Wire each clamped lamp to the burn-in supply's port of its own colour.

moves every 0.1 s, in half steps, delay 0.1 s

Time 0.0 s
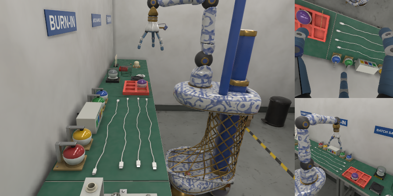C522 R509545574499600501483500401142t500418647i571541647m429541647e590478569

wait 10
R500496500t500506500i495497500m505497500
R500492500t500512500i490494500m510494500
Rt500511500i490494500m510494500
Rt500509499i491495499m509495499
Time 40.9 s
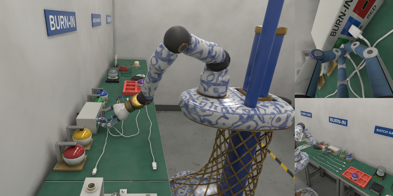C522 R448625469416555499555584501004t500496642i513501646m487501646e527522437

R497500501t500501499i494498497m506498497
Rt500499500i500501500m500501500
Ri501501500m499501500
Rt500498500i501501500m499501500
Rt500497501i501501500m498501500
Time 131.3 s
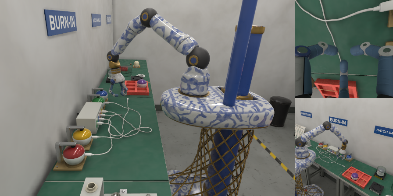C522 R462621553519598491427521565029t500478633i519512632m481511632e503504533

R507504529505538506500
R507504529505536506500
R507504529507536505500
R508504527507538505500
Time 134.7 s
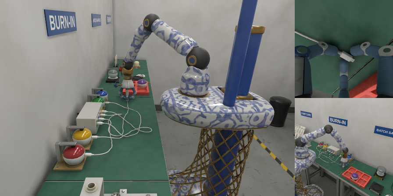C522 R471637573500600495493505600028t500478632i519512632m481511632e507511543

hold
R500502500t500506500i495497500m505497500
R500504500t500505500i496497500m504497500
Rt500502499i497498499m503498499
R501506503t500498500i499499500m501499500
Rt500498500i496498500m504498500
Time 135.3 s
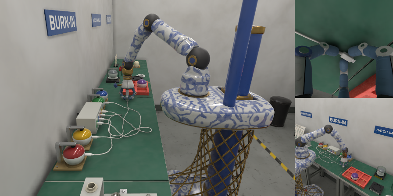C522 R471637573500600494493506600021t500480632i516509632m484509632e507511543

Ri497498501
Ri496498500
Rt500501500i499500499m501500499
Rt500504499i497498497m504498497
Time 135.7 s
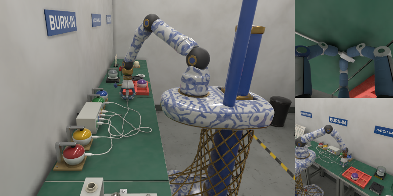C522 R471637573500600495494505600019t500479632i513507632m486507632e507511543

Rt500505498i495497496m506497496
Rt500505499i495497497
hold
hold
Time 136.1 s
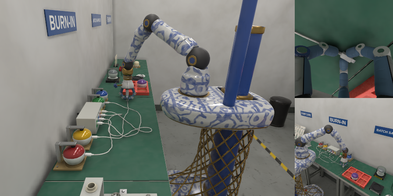C522 R471637573500600494493506600016t500480631i512506631m488507631e507511543

hold
hold
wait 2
R501498503
R501494503
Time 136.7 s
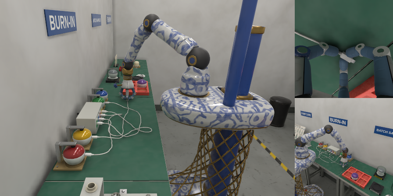C522 R471637573500600494493506600016t500480631i512506631m488507631e507511543

R499486502t500504499i495498498
R500478500
R500470500m506497498
R500466500t500504498
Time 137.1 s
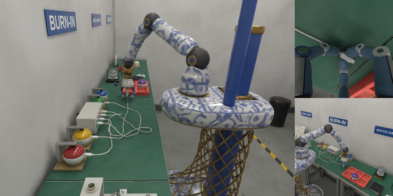C522 R471635574500600495494505600015t500481632i512506631m488506631e508509543

R500468500
R500474500t500505498i494497497m506497497
R500486500
hold
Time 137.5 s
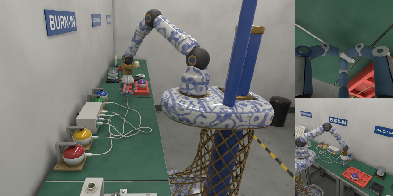C522 R471628573500600495493505600014t500481633i512506632m488506632e509504541

hold
R498488499498492499500
R495474497498484496500
R492462494498474496500
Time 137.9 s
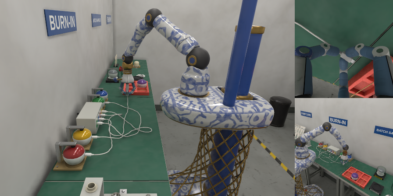C522 R471627573501600494491506599014t500482633i512506632m488506632e510504541

R487458491495468497500
R487464491493464495500
R488476492495464494500
R490490493495464494500
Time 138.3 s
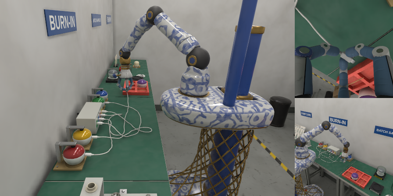C522 R469619572505600492470509595014t500482633i512506632m488506632e511501539

R491500492495464494500
R491502492495464494500
R490502490495464497500
R490502490495464497500
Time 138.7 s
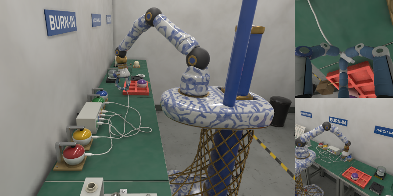C522 R467618570511599491449514585014t500482633i512506632m488506632e509503539

R490502493496464495500
R490502493495464494500
R490504490493464495500
R491502492495464497500
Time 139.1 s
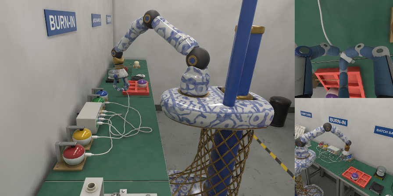C522 R465618569517598491429519568014t500482633i512506632m488506632e506506539

R491502492496466495500
R491502492496464495500
R491502492495464494500
R490502493496464495500
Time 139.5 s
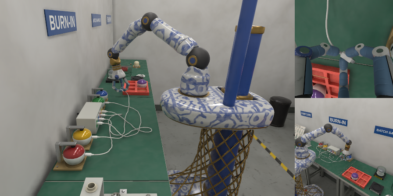C522 R463619567524597493413525543014t500482633i512506632m488506632e504509539

R488504492496464495500
R480512491495464497500
R470522491493466495500
R458532493496472495500
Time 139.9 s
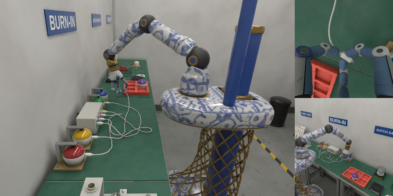C522 R460620565529596497406529517014t500482633i512506632m488506632e501513538

R455536495499482497500
R464530499500490500500
R477520499500494500500
R488510499500496500500
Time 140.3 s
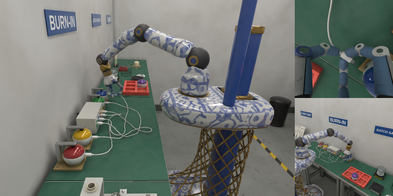C522 R452626564532595500405532503014t500482633i512506632m488506632e495525537

hold
hold
hold
R489498498
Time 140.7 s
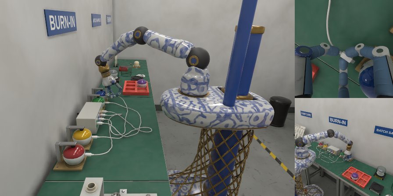C522 R450628564532595500405532500014t500482633i512506632m488506632e494527536

R481496496
R480496498499498502500
R483498500
R489502502
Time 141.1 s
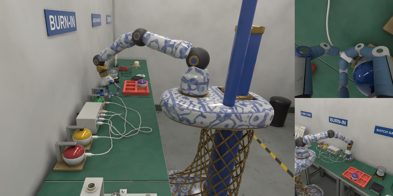C522 R447627564532595500405532499014t500482633i512506632m488506632e493529535

R493504503
R498504503
R501504503
R499502502
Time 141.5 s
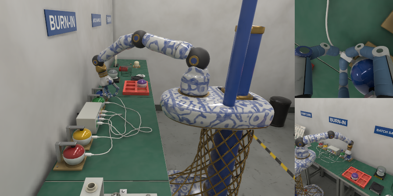C522 R445628564532595500405532499014t500482633i512505632m488506632e492532535

R496500502
R494500501
R494498498
hold
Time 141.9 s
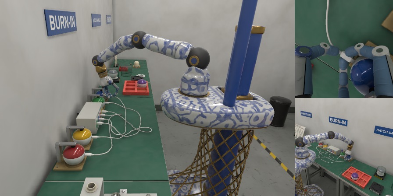C522 R445628564532595500405532499014t500481634i512504632m488505632e492533535

R496498499t500506496i493499497m507498497
hold
hold
R493498500t500508495i491498496m509497495
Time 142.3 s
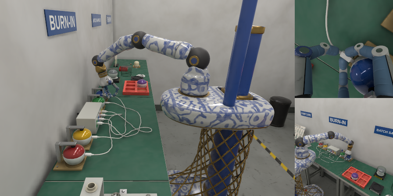C522 R445628564532595500405532500014t500481634i512504632m488505632e492533535

R490496500t500513492i486495491m514494490
R487496498500500500500t500516489i482492486m518491486
R485494497i481493486
R484494499t500518488i481493486m518491486
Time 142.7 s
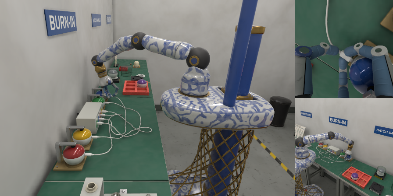C522 R444628564532595500405532500013t500480635i512503632m489504632e491534535

R484492499
R484492499t500518488
Rt500518488i482495487m517493487
Rt500517489i484496489m516494489
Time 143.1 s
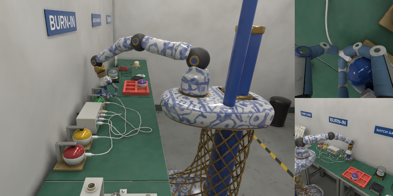C522 R444628564533595500405533500013t500479636i512502633m489503633e491536535

Rt500516490i485496490m515495490
Rt500515490i486497491m514496491
R484490499
Rt500515490i486498491m513497491
R482490498i487498492
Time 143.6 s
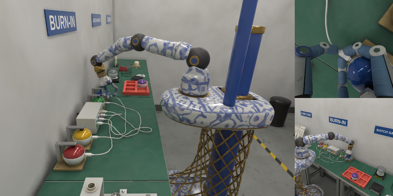C522 R443628564532595500405532500014t500479637i512501634m489502634e490536535

R482490498t500515491m512497492
R484492499t500514491
Ri488498492
Rt500514491m512498492
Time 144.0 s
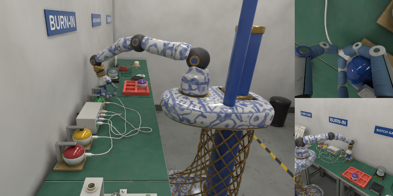C522 R443628564533595500405533500014t500479637i512501634m488502634e490537534

Ri489499493m512498493
Ri490498493m511497493
R491492499t500510493i494500495m506500495
R496492499t500504494i502505497m498504497
R498494499t500500495i507508498m493507498
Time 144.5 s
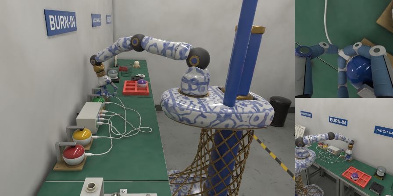C522 R443627564532595500405532500015t500479637i512502634m488502634e490537534

R500494500t500499496i508508499m493508499
R504496501t500500497i507508500m494507500
R509492501i505507500m497504500
R517478500i502504500m499501500
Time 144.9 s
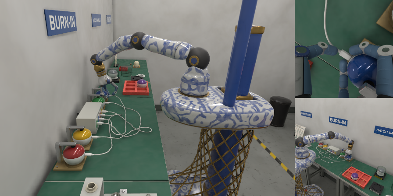C522 R443627564532595500405532499028t500478632i520510632m481511632e491534535

R529462500501500503500i499500500
R545442502499498512500m501500500e551394518
R559424502498498520500t500497500i502500500m497502500
R568412503498498528500t500491500i507504500m492505500
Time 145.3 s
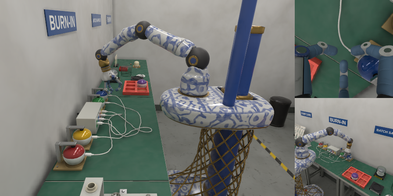C522 R450617565526597500403526499029t500478632i520512632m481511632e496520537

R567416502500498529500t500488505i512507507m488507506
R555430501499498526500t500486511i515508513m485508513
R543444501498500520500t500484513i512507511m488507511
R530460502497500515500i510505508m490506508
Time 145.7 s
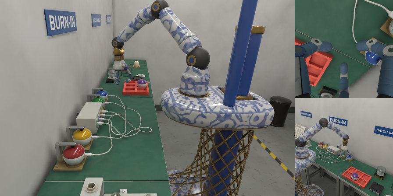C522 R463601565506600501400506497060t500463640i533520641m467519641e516493537

R520474502499500509500
R509486501499500504500
hold
R500500500t500498500
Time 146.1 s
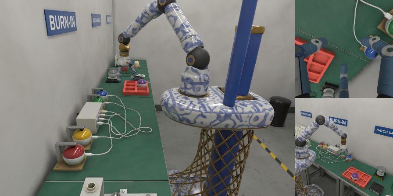C522 R467597565499600500400499497077t500454646i541523647m459524646e525486535

hold
hold
hold
hold
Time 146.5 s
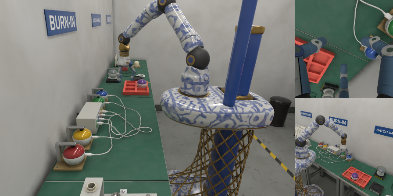C522 R467597565500600500400500497078t500453647i541523647m459524646e525486535

hold
hold
hold
hold
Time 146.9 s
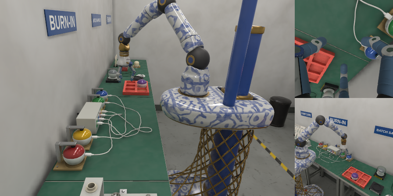C522 R467597565500600500400500497078t500453647i541523647m459524646e525486535

done
